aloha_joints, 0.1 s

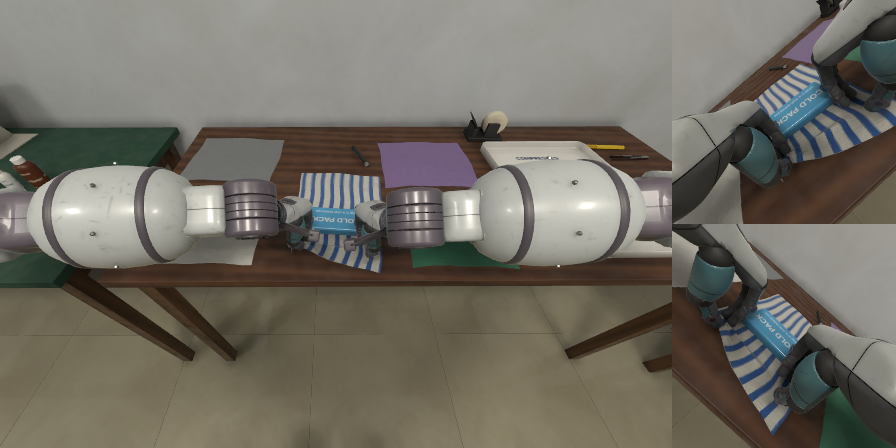R joints 113 48 -101 132 -145 74 -99, 606 -76 821, 3 -2 -100, 98 21 2, 20, tips 22 39 153, 30 79 155, 6 80 155. L joints 106 51 -93 130 37 -73 75, 620 88 819, 1 1 -100, -98 21 -1, 7, tips 22 -46 151, 30 -73 153, 6 -75 153. Torso joints 375. Base. Head 0 49. Camera 231 0 1322, 66 0 -75, 0 -100 0
[1.855, 0.883, -1.623, 2.268, 0.641, -1.281, 1.314, 0.06, 0.022, -0.046, 0.151, 0.030, -0.073, 0.153, 0.006, -0.075, 0.153, 1.972, 0.845, -1.764, 2.302, -2.525, 1.288, -1.720, 0.17, 0.022, 0.039, 0.153, 0.030, 0.079, 0.155, 0.006, 0.080, 0.155, 0.375, 0.000, 0.000, 0.000, 0.003, 0.849]

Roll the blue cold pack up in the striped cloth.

[1.853, 0.881, -1.624, 2.259, 0.643, -1.276, 1.311, 0.07, 0.022, -0.048, 0.151, 0.030, -0.072, 0.153, 0.006, -0.074, 0.153, 1.967, 0.840, -1.769, 2.289, -2.528, 1.282, -1.724, 0.09, 0.022, 0.048, 0.151, 0.030, 0.072, 0.153, 0.006, 0.076, 0.153, 0.375, 0.000, 0.000, 0.000, 0.004, 0.848]
